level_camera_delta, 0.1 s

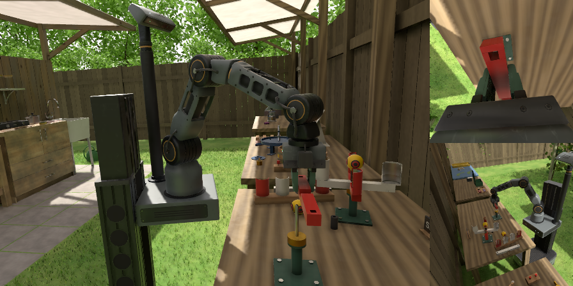R 205 250 676, 0 100 0, 98 0 -18, 26. Base. Camera 468, -1 19 98, 100 5 0

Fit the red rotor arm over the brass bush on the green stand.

R495502505500500500474 B500500500
